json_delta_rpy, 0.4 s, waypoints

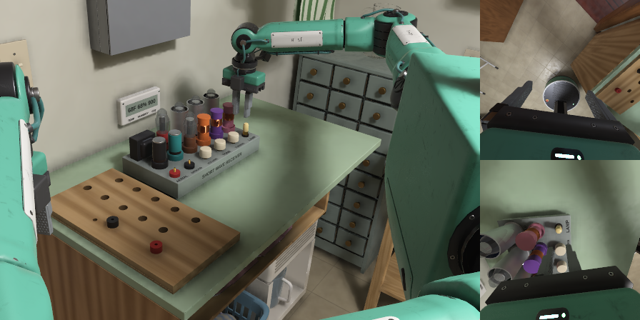R 449 -683 1038, -1 0 -100, -93 37 1, 25. L 622 135 1164, 0 0 -100, 0 -100 0, 110. Base. Camera 310 555 1572, 9 -87 -49, -99 -14 6

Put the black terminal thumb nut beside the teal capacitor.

{"right": {"position": {"x": 34.3, "y": 67.5, "z": 3.6}, "rotation": {"roll": 0.1, "pitch": 0.1, "yaw": 12.5}, "grip": 0.32}, "left": {"position": {"x": 0.3, "y": 0.3, "z": 0.3}, "rotation": {"roll": 0.0, "pitch": -0.1, "yaw": 0.0}}, "base": {"forward": -0.3, "left": -0.3, "turn_left": 0.0}}
